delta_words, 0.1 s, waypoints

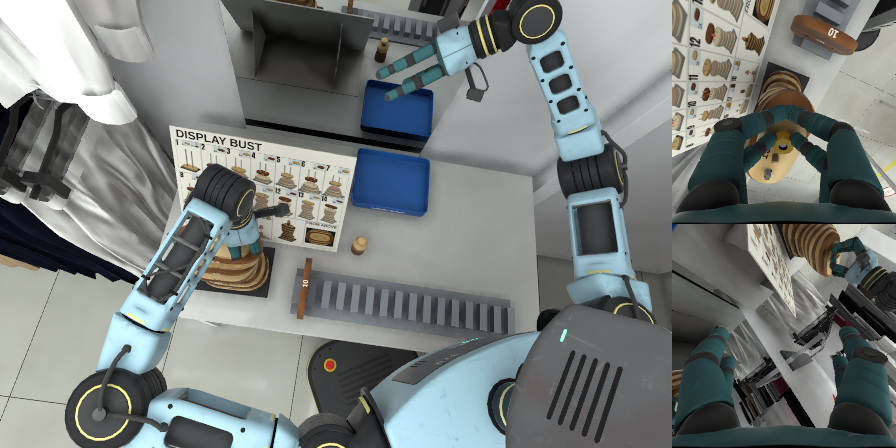R 160 531 469, -77 63 -4, -42 -56 -71, 112, tips 19 -66 131, 19 66 131, -19 66 131, -19 -66 131. L -114 738 226, 0 100 -1, 24 -1 -97, 0, tips 18 6 126, 19 -3 125, -19 -15 130, -19 14 130. Base. Camera 1006, 9 94 34, 100 -9 0

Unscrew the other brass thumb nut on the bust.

R left 2 near 1 tipright 1t500500500i500500500m500500500r500500500 L left 13 away 9 ccw 39t500482489i500527479m500540470r500460470 B500500500
